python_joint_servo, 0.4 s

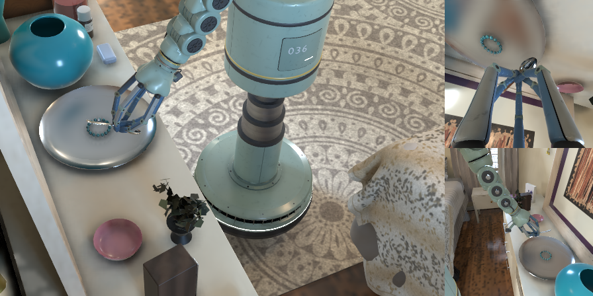R joints 67 15 -10 29 32 -6 -51, 221 -553 92, 2 -60 -80, 84 -42 34, 1, tips 0 -5 191, -8 3 180, 3 5 190, -5 7 193, -8 -3 193. Torso joints 229. Camera 1287 -854 1275, -58 32 -75, 42 90 6
arm.servo_j([1.167, 0.270, -0.168, 0.508, 0.566, -0.096, -0.886])
arm.gripper.move(0.001)
arm.move_thumb(0.000, -0.005, 0.191)
arm.move_index(-0.008, 0.003, 0.180)
arm.move_middle(0.003, 0.005, 0.190)
arm.move_ring(-0.005, 0.007, 0.193)
arm.move_little(-0.008, -0.003, 0.193)
torso.move(0.229)

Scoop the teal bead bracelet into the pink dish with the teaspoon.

arm.servo_j([1.303, 0.295, -0.235, 0.502, 0.719, -0.145, -0.896])
arm.gripper.move(0.000)
arm.move_thumb(0.000, -0.001, 0.189)
arm.move_index(0.008, -0.003, 0.189)
arm.move_middle(0.000, 0.000, 0.188)
arm.move_ring(0.005, -0.007, 0.185)
arm.move_little(0.008, 0.003, 0.186)
